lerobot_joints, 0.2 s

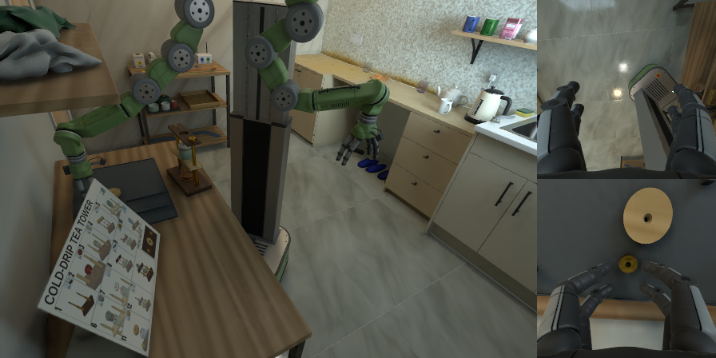R joints 41 27 13 31 156 83 62, 449 -514 36, 0 0 -100, 59 81 0, 41, tips 18 -28 147, 18 29 147, -18 27 146, -18 -27 146. L joints 96 -53 75 83 50 -135 86, 53 462 238, 0 0 -100, 67 -74 0, 126, tips 18 74 147, 18 -74 147, -18 -74 147, -18 74 147. Torso joints 847. Base. Camera 1106 425 791, -79 -24 -57, -33 94 7
{"right_j1.pos": 40.5, "right_j2.pos": 26.8, "right_j3.pos": 12.8, "right_j4.pos": 30.6, "right_j5.pos": 155.9, "right_j6.pos": 83.2, "right_j7.pos": 61.9, "right_grip.pos": 32, "right_thumb_x.pos": 17.9, "right_thumb_y.pos": -28.3, "right_thumb_z.pos": 146.6, "right_index_x.pos": 18.4, "right_index_y.pos": 28.6, "right_index_z.pos": 147.0, "right_middle_x.pos": -18.4, "right_middle_y.pos": 27.4, "right_middle_z.pos": 146.3, "right_ring_x.pos": -18.4, "right_ring_y.pos": -27.4, "right_ring_z.pos": 146.2, "left_j1.pos": 96.0, "left_j2.pos": -52.7, "left_j3.pos": 75.3, "left_j4.pos": 83.3, "left_j5.pos": 50.1, "left_j6.pos": -134.5, "left_j7.pos": 86.4, "left_grip.pos": 100, "left_thumb_x.pos": 18.4, "left_thumb_y.pos": 74.0, "left_thumb_z.pos": 146.6, "left_index_x.pos": 18.4, "left_index_y.pos": -74.1, "left_index_z.pos": 146.5, "left_middle_x.pos": -18.4, "left_middle_y.pos": -74.1, "left_middle_z.pos": 146.5, "left_ring_x.pos": -18.4, "left_ring_y.pos": 74.1, "left_ring_z.pos": 146.5, "t1.pos": 846.6, "forward.pos": 0.0, "left.pos": 0.0, "turn_left.pos": 0.0}

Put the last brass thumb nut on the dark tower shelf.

{"right_j1.pos": 40.5, "right_j2.pos": 29.9, "right_j3.pos": 9.0, "right_j4.pos": 28.2, "right_j5.pos": 157.3, "right_j6.pos": 79.2, "right_j7.pos": 63.4, "right_grip.pos": 33, "right_thumb_x.pos": 17.8, "right_thumb_y.pos": -29.1, "right_thumb_z.pos": 146.5, "right_index_x.pos": 18.4, "right_index_y.pos": 28.8, "right_index_z.pos": 147.0, "right_middle_x.pos": -18.4, "right_middle_y.pos": 27.8, "right_middle_z.pos": 146.1, "right_ring_x.pos": -18.4, "right_ring_y.pos": -27.6, "right_ring_z.pos": 146.0, "left_j1.pos": 95.8, "left_j2.pos": -52.7, "left_j3.pos": 75.3, "left_j4.pos": 83.3, "left_j5.pos": 50.0, "left_j6.pos": -134.5, "left_j7.pos": 86.5, "left_grip.pos": 100, "left_thumb_x.pos": 18.4, "left_thumb_y.pos": 74.0, "left_thumb_z.pos": 146.6, "left_index_x.pos": 18.4, "left_index_y.pos": -74.1, "left_index_z.pos": 146.5, "left_middle_x.pos": -18.4, "left_middle_y.pos": -74.1, "left_middle_z.pos": 146.5, "left_ring_x.pos": -18.4, "left_ring_y.pos": 74.1, "left_ring_z.pos": 146.5, "t1.pos": 846.5, "forward.pos": -0.1, "left.pos": 0.0, "turn_left.pos": 0.0}
